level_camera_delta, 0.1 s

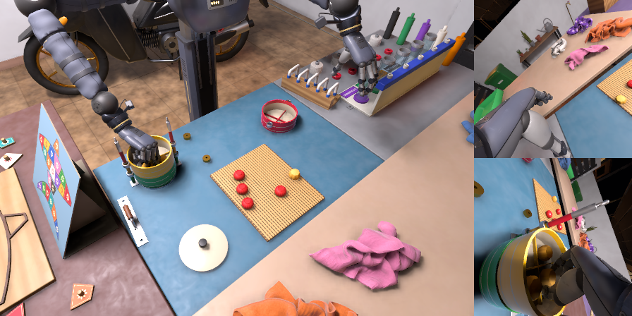R -281 730 584, -3 91 -42, 98 -5 -18, 20, tips 16 22 124, 15 70 126, 6 44 66, -10 42 59, -22 41 53. L 341 525 748, 0 100 0, -56 0 83, 96, tips 15 12 123, 21 -106 124, 4 -106 125, -13 -107 122, -28 -104 102. Base. Camera 818, 1 76 65, 100 -1 0

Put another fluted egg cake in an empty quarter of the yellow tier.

R500501500500500500485t500507499i501493499m500500500r500500500l500500500 L500500500 B500500500
